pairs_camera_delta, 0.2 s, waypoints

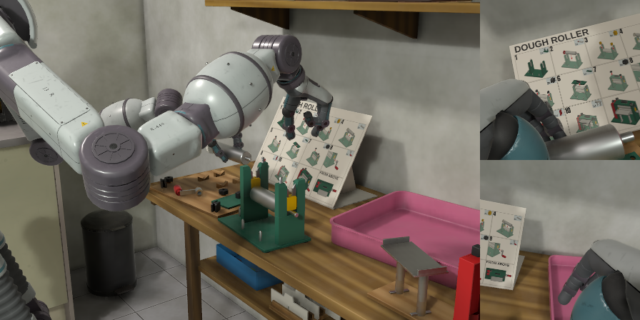R 155 -70 1423, -10 82 57, 93 -12 35, 27, tips 21 25 153, 22 91 155, 9 54 93. L -30 -24 1884, 43 89 16, -71 45 -55, 35, tips 21 -29 153, 30 -85 154, 6 -85 154. Camera 1433, -1 -96 -28

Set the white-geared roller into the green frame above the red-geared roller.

R: position x=-1 y=+1 z=+0 grip=-1 thumb thumb_x=+0 thumb_y=+0 thumb_z=+0 index index_x=+0 index_y=+0 index_z=+0 middle middle_x=+0 middle_y=-1 middle_z=-1 | L: position x=+5 y=-13 z=-54 rotation rx=+0.9 ry=+1.8 rz=-0.7 grip=-15 thumb thumb_x=+4 thumb_y=-32 thumb_z=-10 index index_x=-1 index_y=+22 index_z=-7 middle middle_x=+1 middle_y=+11 middle_z=-4
